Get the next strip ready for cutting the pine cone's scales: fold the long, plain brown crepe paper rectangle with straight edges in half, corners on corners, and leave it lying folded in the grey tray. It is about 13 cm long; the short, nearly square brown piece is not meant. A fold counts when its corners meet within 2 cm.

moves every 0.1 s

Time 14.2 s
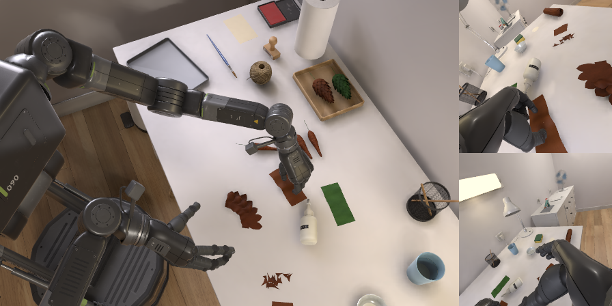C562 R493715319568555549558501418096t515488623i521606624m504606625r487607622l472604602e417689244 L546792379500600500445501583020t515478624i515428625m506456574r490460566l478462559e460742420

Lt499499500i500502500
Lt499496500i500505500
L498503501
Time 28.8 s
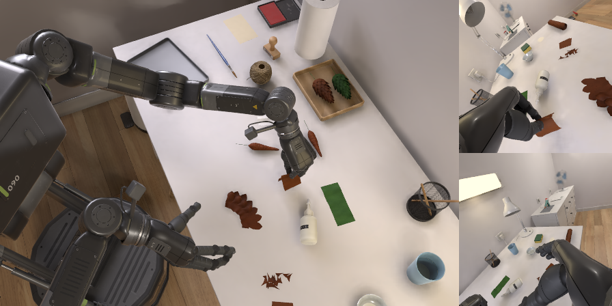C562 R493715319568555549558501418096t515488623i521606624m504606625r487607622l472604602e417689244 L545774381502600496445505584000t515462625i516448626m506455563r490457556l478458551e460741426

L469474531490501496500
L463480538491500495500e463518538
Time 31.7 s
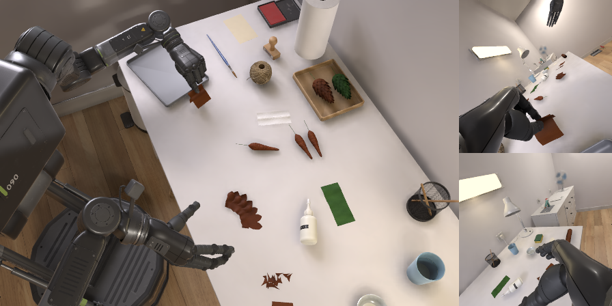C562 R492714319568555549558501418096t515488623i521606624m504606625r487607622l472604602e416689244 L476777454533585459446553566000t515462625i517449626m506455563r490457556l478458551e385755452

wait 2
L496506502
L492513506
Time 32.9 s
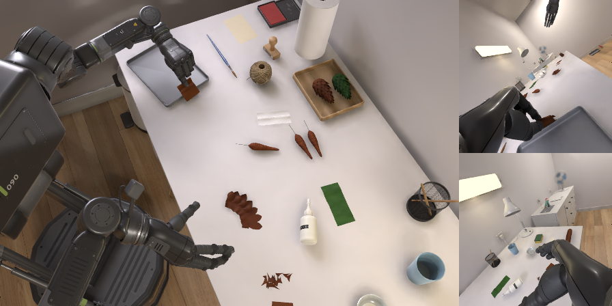C562 R492714319568555549558501418096t515488623i521606624m504606625r487607622l472604602e416690244 L466783465534585459447553566000t515462625i517449626m506455563r490457556l478458551e382753454

L491511511
L491512510
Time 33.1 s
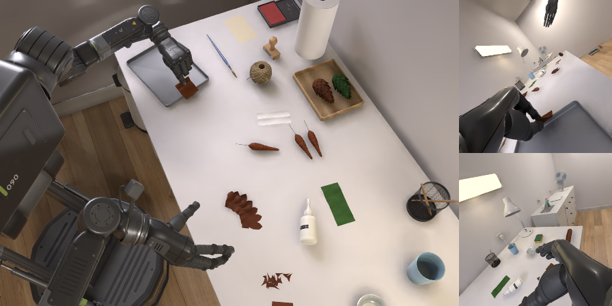C562 R492714319568555549558501418096t515488623i521606624m504606625r487607622l472604602e416689244 L464785468534585459447553566000t515462625i517449626m506455563r490457556l478458551e382753455

L491510510
L489506513
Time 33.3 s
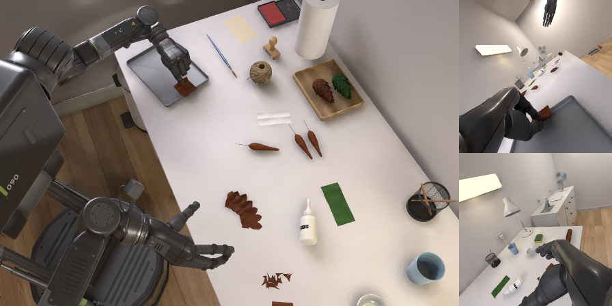C562 R492714319568555549558501418096t515488623i521606624m504606625r487607622l472604602e416690244 L462788470534585459447553566000t515462625i517449626m506455563r490457556l478458551e382752456

L485503519
L481502523
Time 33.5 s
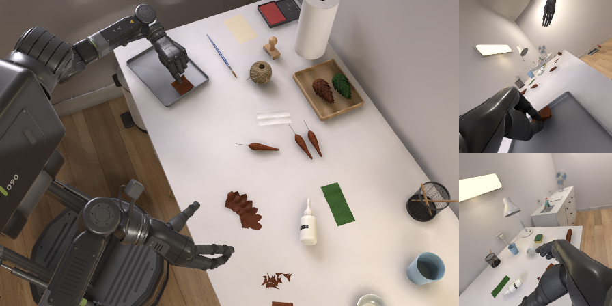C562 R492714319568555549558501418096t515488623i521606624m504606625r487607622l472604602e416689244 L460788472533585459447553566000t515462625i517449626m506455563r490457556l478458551e381751457

L479502525
L480502525
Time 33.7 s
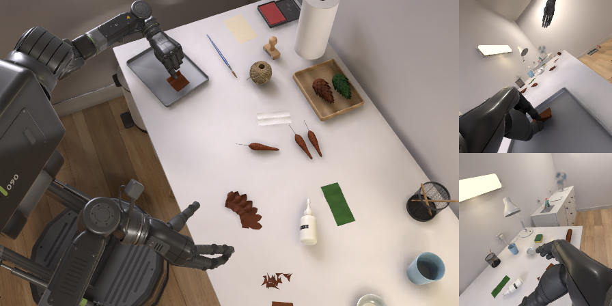C562 R492714319568555549558501418096t515488623i521606624m504606625r487607622l472604602e416689244 L456789477534585459447553566000t515462625i517449626m506455563r490457556l478458551e381749459

L482501522e503492510
L485500518e503494508
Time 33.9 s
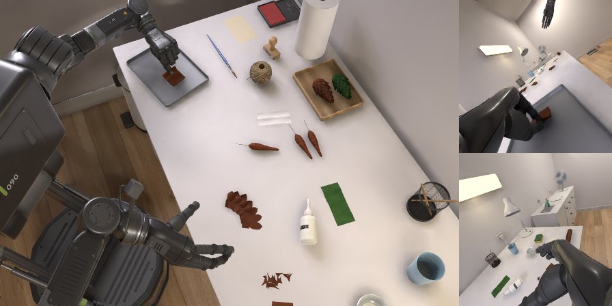C562 R492714320568555549558501418096t515488623i521606624m504606625r487607622l472604602e416689244 L451789483534585459447553566000t515462625i517449626m506455563r490457556l478458551e381747462

L492500510
hold
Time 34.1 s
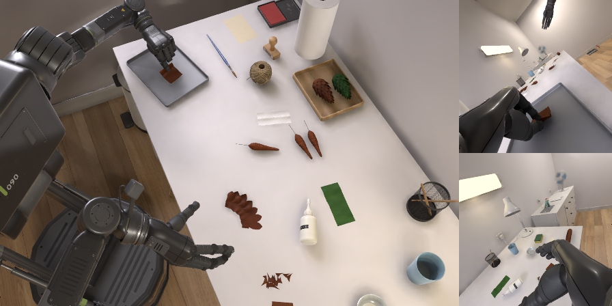C562 R492714320568555549558501418096t515488623i521606624m504606625r487607622l472604602e416690244 L449789485534585459447553566000t515462625i517448626m506455563r490457556l478458551e381746463

L500500499
hold
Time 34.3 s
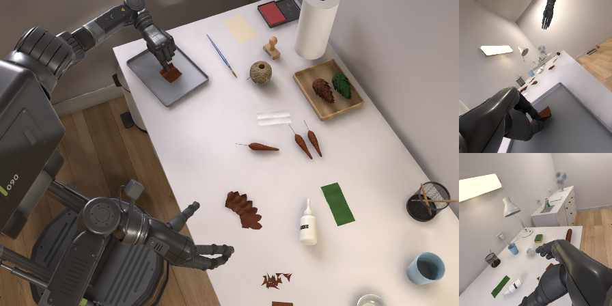C562 R492714319568555549558501418096t515488623i521606624m504606625r487607622l472604602e416690244 L449790486534585459447553566000t515462625i517448626m506455563r490457556l478458551e382746463

hold
L500498498507500502500
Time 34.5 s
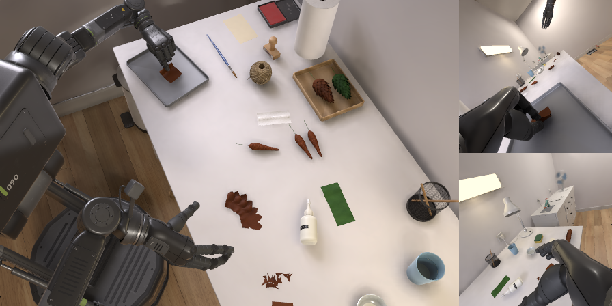C562 R492714319568555549558501418096t515488623i521606624m504606625r487607622l472604602e416690244 L449790486534585459447553566000t515462625i517448626m506455563r490457556l478458551e382746463

L499496498514499505500t501486495i502513495m500500501r500501501l501501501
L499495499518499509500t500498498i500500499m500501506r500502504l501502503
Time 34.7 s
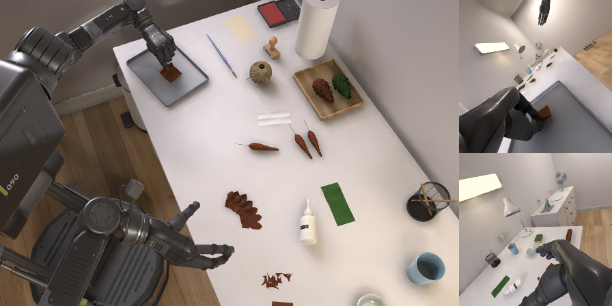C562 R492714320568555549558501418096t515488623i521606624m504606625r487607622l472604602e416690244 L449789486531589466445546570000t515462625i516448626m506455563r490457556l478458551e378746462

L499494500516499512500t500508500i499489500m500501509r500501506l501503506
L499495501515500515500t500511500i499487499m500499507r500502508l501502506
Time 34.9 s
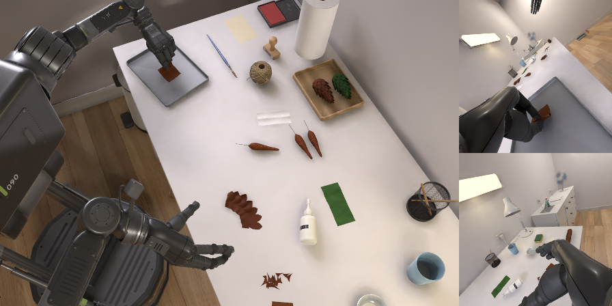C562 R492714320568555549558501418096t515488623i521606624m504606625r487607622l472604602e416690244 L448789486526593474442536573000t515462624i516447626m506456567r490458558l479460553e375744462

L499496502515499515500t500511501i499487500m500499504l500501505
L499497503514499514500t500505500i499493500m500500502e495489508
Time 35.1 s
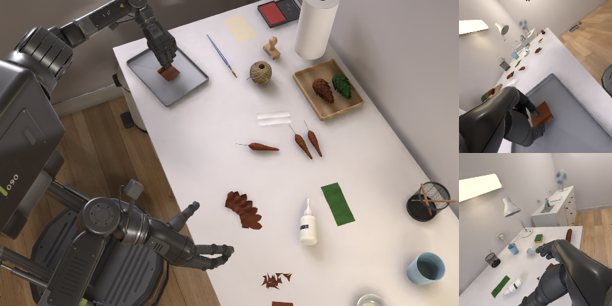C562 R492714319568555549558501418096t515488623i521606624m504606625r487607622l472604602e416690244 L448788487516597483439523576007t515469624i516438625m506456572r490459563l479461557e373741464

L498498503513500513500i500498500r500500502
L498501502511500511500m500501501
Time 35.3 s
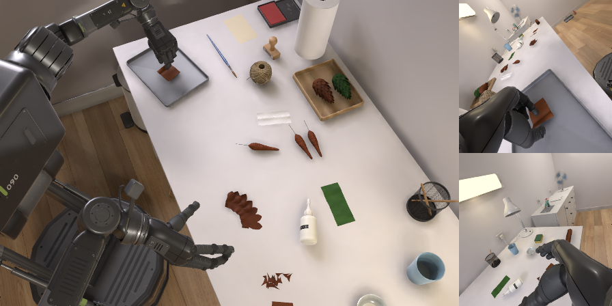C562 R492714319568555549558501418096t515488623i521606624m504606625r487607622l472604602e416689244 L447788489505600495437507577012t515472624i515434625m506456573r490460565l479461559e372739466

L498504501509500508500m500501501
L499506500505500504500i499500500
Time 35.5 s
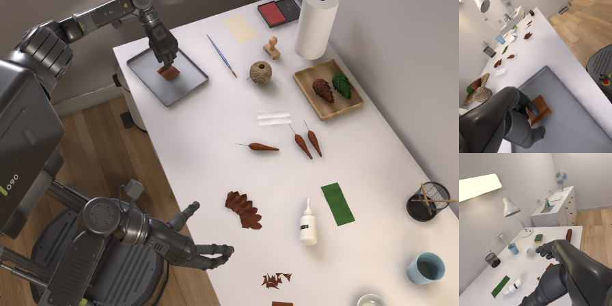C562 R492714319568555549558501418096t515488623i521606624m504606625r487607622l472604602e416690244 L446789489499600501437499577011t515472624i516435625m506456574r490460566l479461559e372738467

L500505500
hold
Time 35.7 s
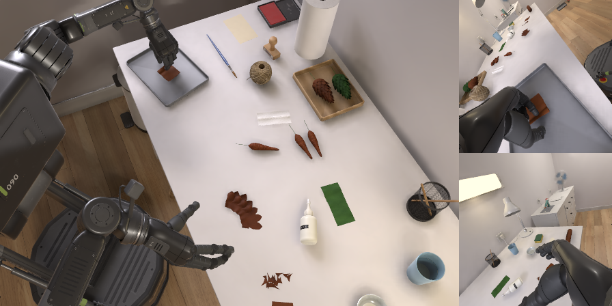C562 R492714319568555549558501418096t515488623i521606624m504606625r487607622l472604602e416690244 L446790490498600503437496577011t515472624i515435625m506457574r490460566l479461559e372738467

hold
hold
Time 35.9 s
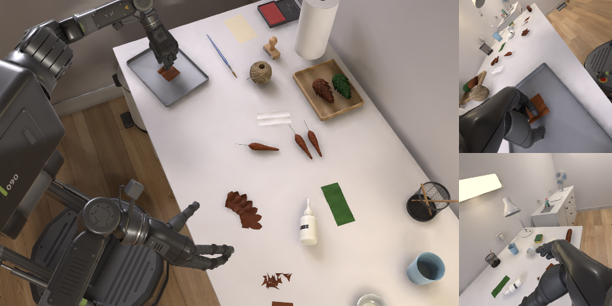C562 R492714319568555549558501418096t515488623i521606624m504606625r487607622l472604602e416690244 L446791490498600503437497577011t515472624i515435625m506457574r490460566l479461559e372738467

L499490500499500498500t500506500i500493501
L499479500498500494500t500511500i500486500
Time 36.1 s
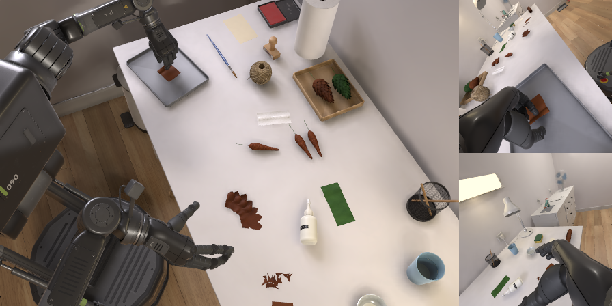C562 R492714320568555549558501418096t515488623i521606624m504606625r487607622l472604602e416690244 L446789490500600502437498577016t515475624i515431626m506457574r490460566l479461559e371738467

L497464502497501490500t500513500i500485500
L494455504496501486500i500492500
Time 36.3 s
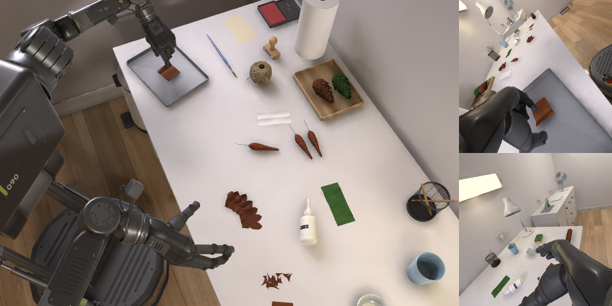C562 R492714320568555549558501418096t515488623i521606624m504606625r487607622l472604602e416690244 L445781490507600500437505578029t515483624i515421625m506457574r490460566l479461559e369737466

L491447508496502484500e489497497
L489446511495502483500e492497498
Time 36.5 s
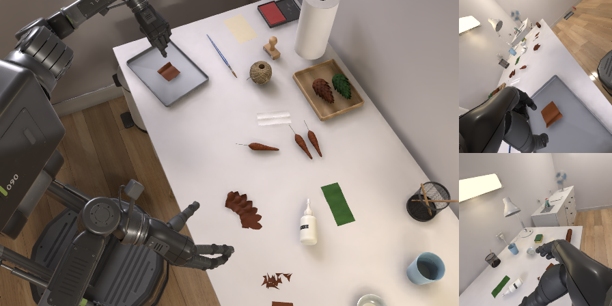C562 R492714319568555549558501418096t515488623i521606624m504606625r487607622l472604602e416690244 L444771492518598497439513578032t515486624i515420626m506457574r490460566l479461559e367736466

L489451511496502485500e495496500
L490461511496501489500
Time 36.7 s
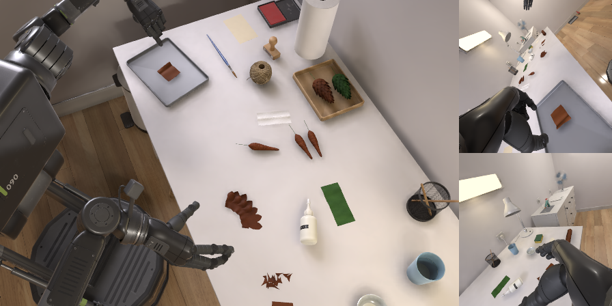C562 R492714319568555549558501418096t515488623i521606624m504606625r487607622l472604602e416689244 L442762494528596494442522579032t515486624i515420626m506457574r490460566l479461559e365736465

L495477506498500494500
L499490502
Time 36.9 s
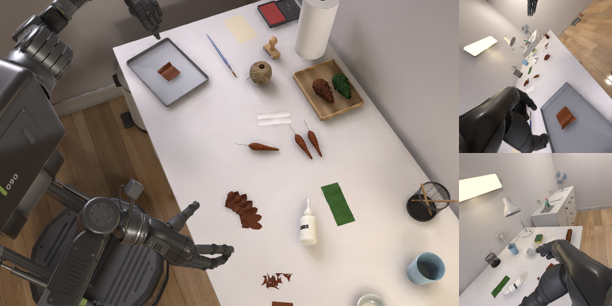C562 R492714320568555549558501418096t515488623i521606624m504606625r487607622l472604602e416689244 L441758496531595493443525578032t515486624i515421626m506457574r490460566l479461559e365735466

hold
L500499499500500500500
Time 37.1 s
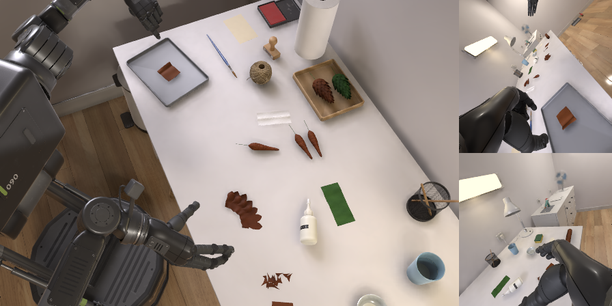C562 R492714320568555549558501418096t515488623i521606624m504606625r487607622l472604602e416689244 L441758496531595493443525578032t515486624i515421626m506457574r490460566l479461559e365735466

hold
hold
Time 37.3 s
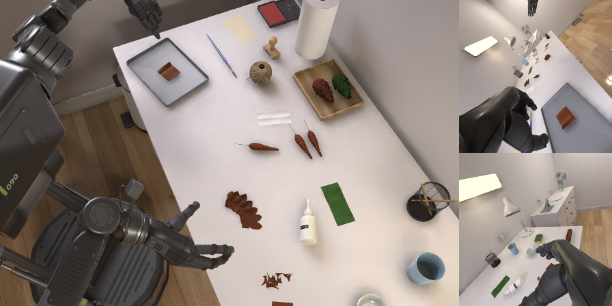C562 R492714320568555549558501418096t515488623i521606624m504606625r487607622l472604602e416689244 L441758496532595493443525578032t515486624i515421626m506457574r490460566l479461559e365735466

hold
hold
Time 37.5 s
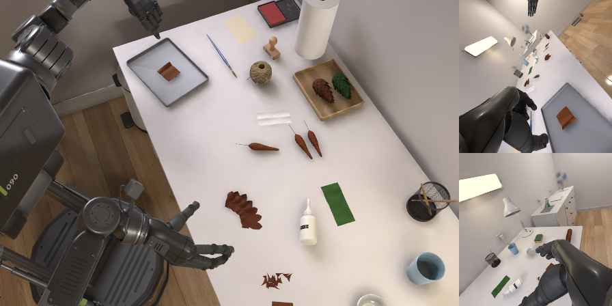C562 R492714320568555549558501418096t515488623i521606624m504606625r487607622l472604602e416689244 L441758496532595493443525578032t515486624i515421626m506457574r490460566l479461559e365735466

hold
hold
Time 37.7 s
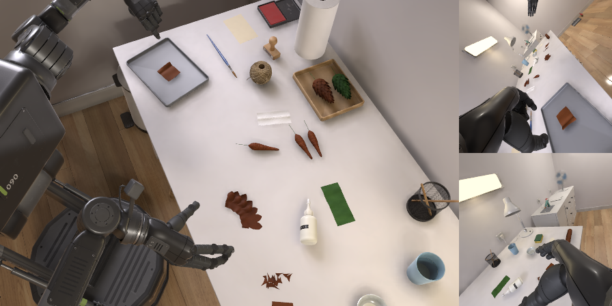C562 R492714320568555549558501418096t515488623i521606624m504606625r487607622l472604602e416689244 L441758496532595493443525578032t515486624i515421626m506457574r490460566l479461559e365735466

done
